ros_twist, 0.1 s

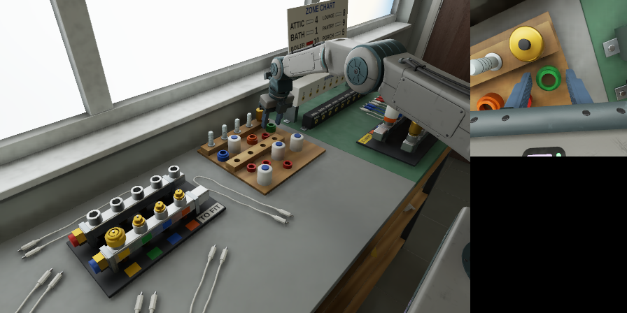R 773 -271 38, 21 -6 -98, -31 -95 0, 49. Base. Camera 189 502 571, 57 -58 -58, -71 -70 0

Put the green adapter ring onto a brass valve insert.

twist: {linear: {x: 0.002, y: 0.000, z: -0.029}, angular: {x: 0.00, y: 0.00, z: 0.00}}
gripper: {position: 0.049}
cmd_vel: {linear: {x: 0.000, y: 0.000}, angular: {z: 0.00}}
